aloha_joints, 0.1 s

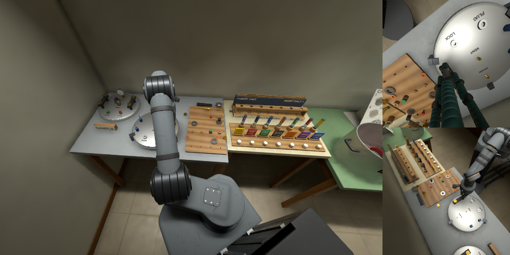R joints -47 65 51 80 -16 57 169, 589 -26 111, 0 0 -100, 39 92 0, 33. Torso joints 825. Base. Head -28 51. Camera 7 133 833, 55 -30 -78, -47 -88 0
[-0.817, 1.136, 0.899, 1.389, -0.272, 1.001, 2.956, 0.26, 0.825, 0.000, 0.000, 0.000, -0.490, 0.893]

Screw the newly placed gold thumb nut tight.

[-0.775, 1.085, 0.878, 1.437, -0.264, 0.968, 2.530, 0.26, 0.825, 0.000, 0.000, 0.000, -0.489, 0.892]
